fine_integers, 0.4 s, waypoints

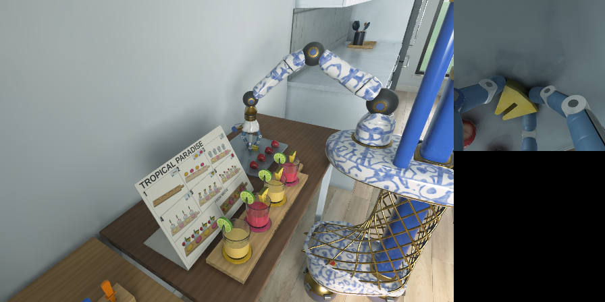R 580 141 21, 0 -1 -100, 48 -88 0, 34, tips 0 -39 147, 8 4 147, -24 14 148. Base. Camera 16 1149 691, 49 -70 -52, -83 -56 -4
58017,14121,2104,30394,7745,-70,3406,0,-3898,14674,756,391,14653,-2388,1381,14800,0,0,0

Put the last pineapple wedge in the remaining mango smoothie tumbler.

58044,14157,2000,30406,7750,-59,1700,0,-3254,14606,-351,30,14039,-1249,760,14412,15,18,1
